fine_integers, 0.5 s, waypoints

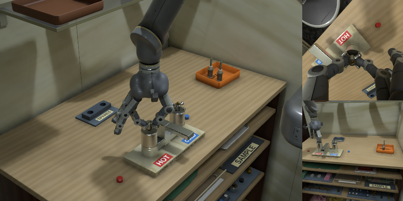R 584 59 142, 0 0 -100, 72 70 0, 14, tips 0 -21 174, 30 98 175, 0 17 177, -30 101 174. Camera -88 923 860, 53 -68 -51, -79 -61 0
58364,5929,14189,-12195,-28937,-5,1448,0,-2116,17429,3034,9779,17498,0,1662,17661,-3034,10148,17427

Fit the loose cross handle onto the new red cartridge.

58375,5937,13476,-12209,-28956,-30,60,0,-216,16629,3034,9395,17635,0,-1338,16161,-3034,10648,17127
